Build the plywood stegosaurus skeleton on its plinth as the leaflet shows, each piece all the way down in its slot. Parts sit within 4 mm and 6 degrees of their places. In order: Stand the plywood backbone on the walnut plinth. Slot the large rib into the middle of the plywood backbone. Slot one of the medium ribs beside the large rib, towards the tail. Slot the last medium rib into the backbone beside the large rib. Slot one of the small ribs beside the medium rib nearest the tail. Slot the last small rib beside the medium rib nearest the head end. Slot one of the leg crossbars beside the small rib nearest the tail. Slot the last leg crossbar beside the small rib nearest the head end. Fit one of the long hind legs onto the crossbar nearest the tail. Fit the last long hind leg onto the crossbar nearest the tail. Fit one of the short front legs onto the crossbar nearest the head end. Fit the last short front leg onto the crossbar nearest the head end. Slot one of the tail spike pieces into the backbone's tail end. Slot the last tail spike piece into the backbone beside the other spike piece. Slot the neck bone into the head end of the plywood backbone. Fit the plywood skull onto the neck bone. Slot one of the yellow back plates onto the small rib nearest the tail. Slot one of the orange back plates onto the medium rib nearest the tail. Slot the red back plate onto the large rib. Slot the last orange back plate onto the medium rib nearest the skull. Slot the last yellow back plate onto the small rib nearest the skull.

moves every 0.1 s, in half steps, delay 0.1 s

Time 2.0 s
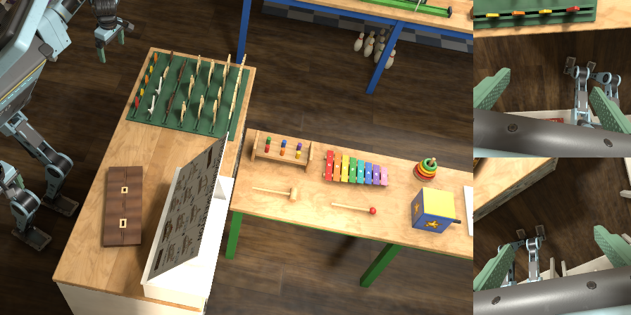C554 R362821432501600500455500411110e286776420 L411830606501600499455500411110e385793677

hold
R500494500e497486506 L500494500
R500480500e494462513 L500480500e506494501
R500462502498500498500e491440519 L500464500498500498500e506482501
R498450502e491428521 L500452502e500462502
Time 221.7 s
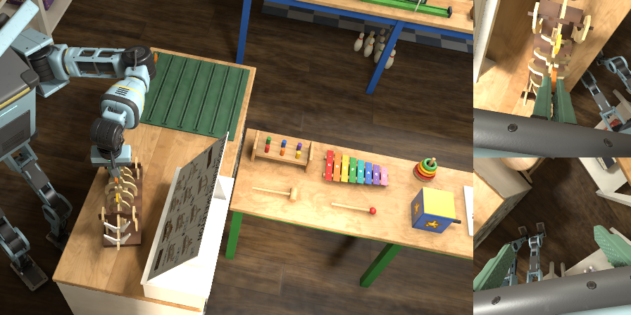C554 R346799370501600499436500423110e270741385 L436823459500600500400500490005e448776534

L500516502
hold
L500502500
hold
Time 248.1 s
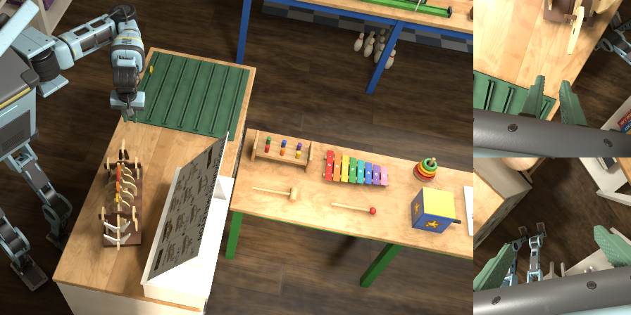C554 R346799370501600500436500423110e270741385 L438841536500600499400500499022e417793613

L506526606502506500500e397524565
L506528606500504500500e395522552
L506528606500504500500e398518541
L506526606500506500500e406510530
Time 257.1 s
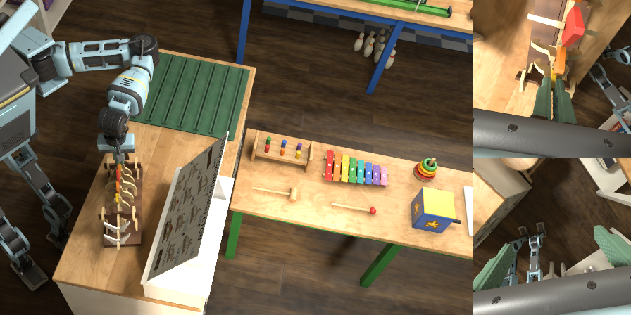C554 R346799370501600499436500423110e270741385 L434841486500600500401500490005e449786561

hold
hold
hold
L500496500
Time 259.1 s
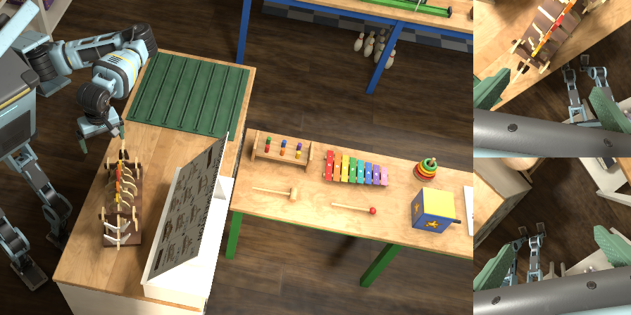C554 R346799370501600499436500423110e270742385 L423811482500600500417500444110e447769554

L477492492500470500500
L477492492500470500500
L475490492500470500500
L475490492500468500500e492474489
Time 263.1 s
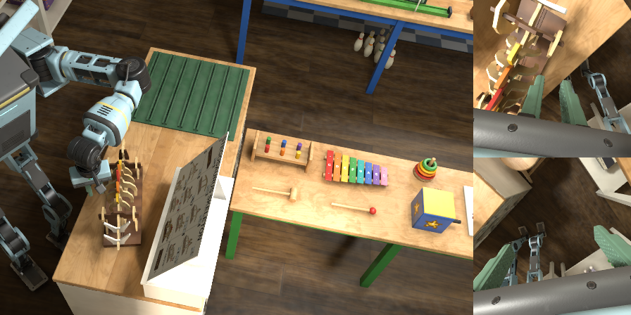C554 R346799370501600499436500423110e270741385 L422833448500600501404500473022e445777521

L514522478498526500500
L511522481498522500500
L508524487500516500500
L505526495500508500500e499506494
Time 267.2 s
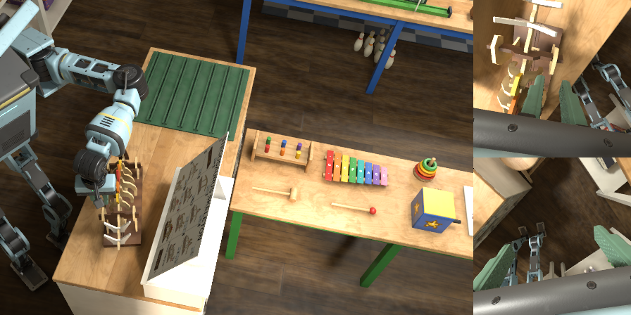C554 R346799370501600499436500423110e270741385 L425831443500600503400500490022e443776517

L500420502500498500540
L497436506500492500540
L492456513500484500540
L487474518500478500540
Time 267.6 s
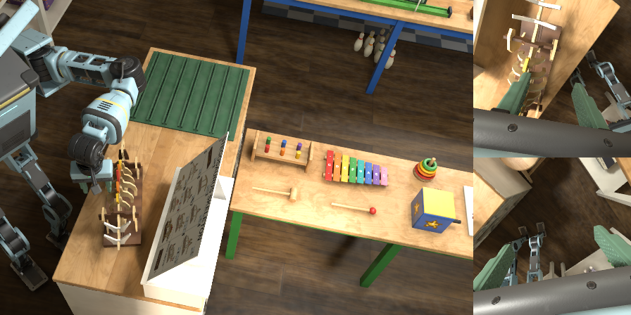C554 R346799370501600499436500423110e270741385 L424816445499600502401500484072e442770518

L484484524500472500538e501482518
L484488526500470500500e501480520
L484490526498470500500
L482492525498470500500
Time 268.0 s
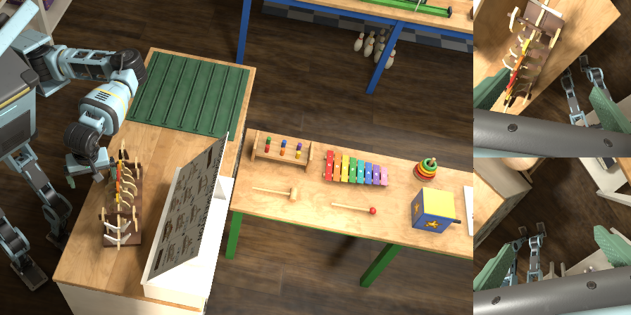C554 R346799370501600499436500423110e270741385 L421813450499600502407500463110e443766523

L484490526500468500500
L484490526500468500500
L481488527500470500500
L481490527500470500500
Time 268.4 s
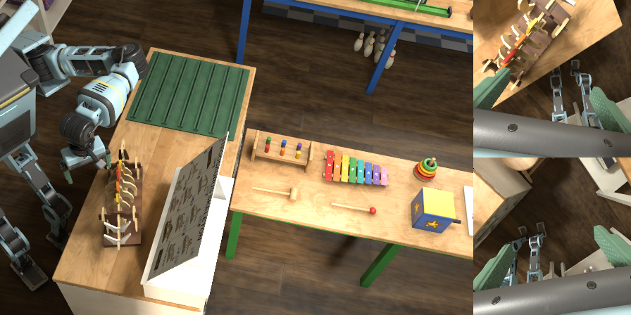C554 R346799370501600499436500423110e270741385 L417811456499600501419500442110e443764527

L482490525500470500500
L484490526500470500500
L484490526500468500500e496478524
L482490525500468500500e495480519
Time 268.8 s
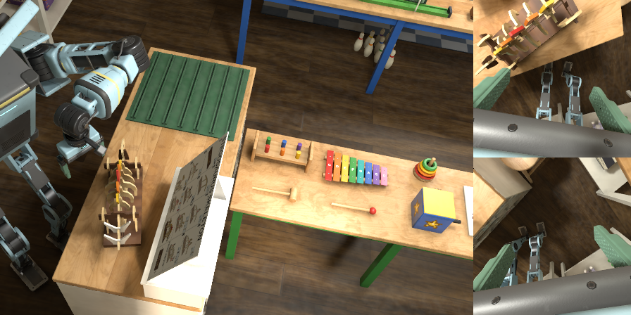C554 R346799370501600499436500423110e270741385 L413809462499600501435500424110e443761532

L481488527500470498500e497484520
L483492528500470498500e499490520
L484486526498470500500e496484524
L484494526500470500500e497488520
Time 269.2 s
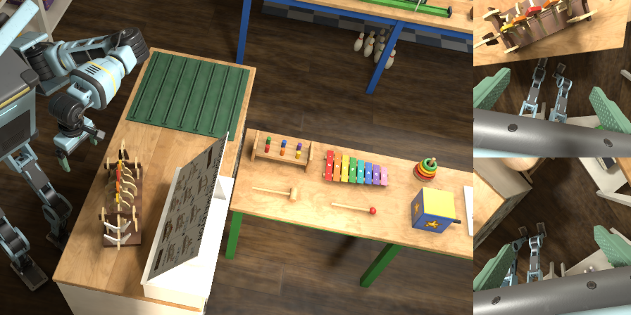C554 R346799370501600500436500423110e270742385 L409807468499600500454500411110e443758537

L482488525500470500500e495484519
L482490525500470500500e495484521
L484490524500472500500
L487492520500476500500
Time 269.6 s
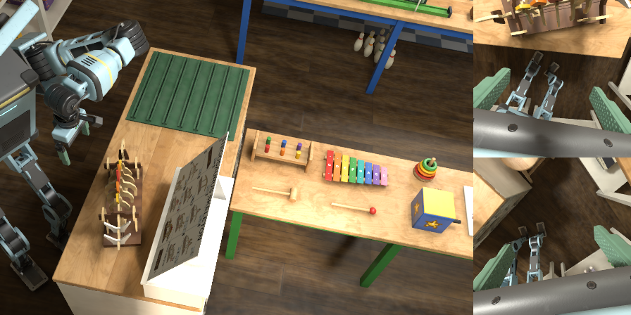C554 R346799370501600499436500423110e270742385 L405805473500600500475500403110e441754541

L492494513500482500500
L494498509500490500500
hold
hold
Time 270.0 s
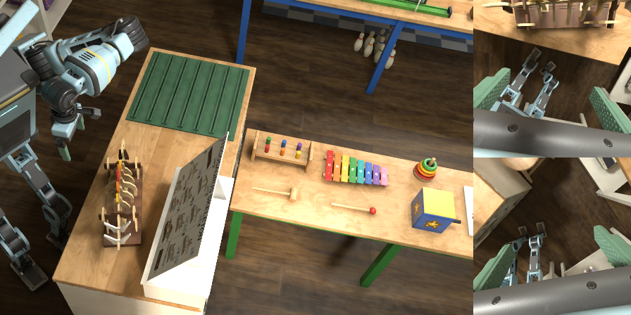C554 R346799370501600499436500423110e270741385 L404804476500600500484500401110e441753543

hold
hold
hold
hold
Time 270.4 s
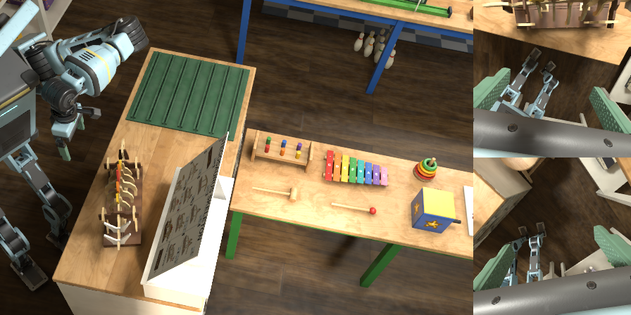C554 R346799370501600499436500423110e270741385 L404804476500600500484500401110e441753543

hold
hold
hold
hold
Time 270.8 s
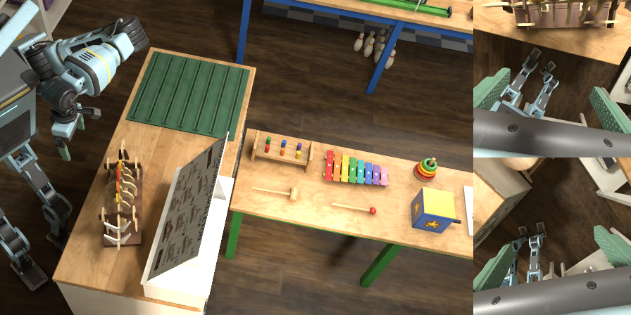C554 R346799370501600499436500423110e270741385 L404804475500600500484500401110e441753543

done
